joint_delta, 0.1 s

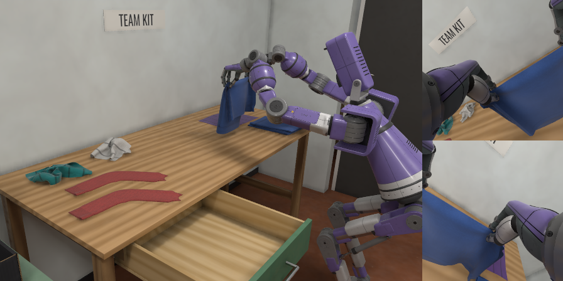R joints 137 18 -62 66 46 -81 41, 735 -88 1115, 34 -1 -94, 94 -2 34, 3, tips 15 32 125, 22 51 126, 2 50 126, -13 47 122. L joints 128 14 -42 65 33 -86 29, 740 102 1112, 35 -1 -94, -94 2 -35, 3, tips 15 -32 125, 22 -51 126, 2 -50 127, -13 -48 122. Torso joints 265. Base. Camera -213 1682 1491, 52 -78 -35, -83 -56 3

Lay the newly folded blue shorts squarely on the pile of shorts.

R500500500501500499501497t505539482i496477489m504487493r500500500 L500501500502500499500497t504461482i497522490m503512493r500501500 B500470500
